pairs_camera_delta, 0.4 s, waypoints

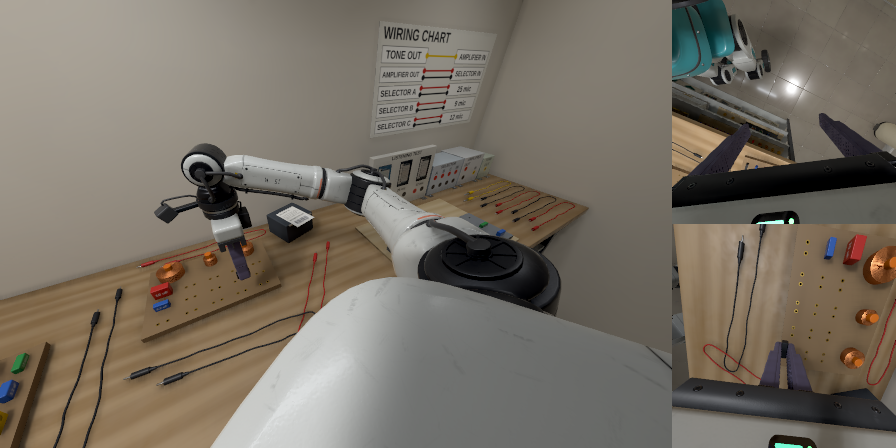R -220 112 531, 1 82 57, -49 -49 72, 11. L -324 346 -124, 0 82 57, -43 51 -74, 128. Base. Head -64 35. Camera 1356, 0 -82 -57

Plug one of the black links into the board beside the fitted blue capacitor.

R: position x=-133 y=+45 z=-39 rotation rx=+0.2 ry=-0.3 rz=+0.4 grip=-11 | L: position x=+0 y=+0 z=+0 | base forward=+0 left=+0 turn_left=+0.0 | head pan=+0.1 tilt=+0.0
